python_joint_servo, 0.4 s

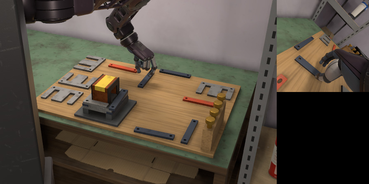R joints 81 49 -125 67 78 -79 149, 447 -443 58, 0 0 -100, -53 -84 0, 28, tips 13 19 105, 20 59 105, 5 60 106, -8 34 56, -17 33 50. Torso joints 743. Base. Camera -756 -202 700, 85 -15 -51, -17 -98 1
arm.servo_j([1.413, 0.849, -2.188, 1.166, 1.366, -1.385, 2.598])
arm.gripper.move(0.028)
arm.move_thumb(0.013, 0.019, 0.105)
arm.move_index(0.020, 0.059, 0.105)
arm.move_middle(0.005, 0.060, 0.106)
arm.move_ring(-0.008, 0.034, 0.056)
arm.move_little(-0.017, 0.033, 0.050)
torso.move(0.743)
base.move(0.000, 0.000, 0.000)

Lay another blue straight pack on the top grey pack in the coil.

arm.servo_j([1.324, 0.791, -2.168, 1.045, 1.389, -1.348, 2.553])
arm.gripper.move(0.029)
arm.move_index(0.020, 0.060, 0.106)
arm.move_middle(0.005, 0.060, 0.105)
arm.move_little(-0.018, 0.033, 0.050)
